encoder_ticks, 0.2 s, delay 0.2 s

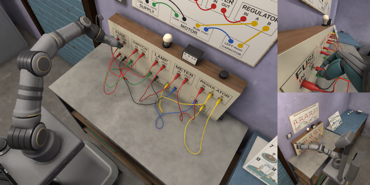R joints -33 49 -18 62 140 -64 -35, 653 84 995, 59 -5 -80, -9 -100 0, 1, tips 13 30 104, 13 49 106, 5 38 53. Torso joints 544. Base. Camera 144 -451 1739, 39 32 -86, 62 -78 0
1677,2611,1840,2753,3645,1317,1654,1,13,30,104,13,49,106,5,38,53,544,0,0,2048

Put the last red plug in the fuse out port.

1686,2624,1843,2733,3648,1315,1647,0,16,51,95,18,27,96,5,37,53,544,0,0,2048
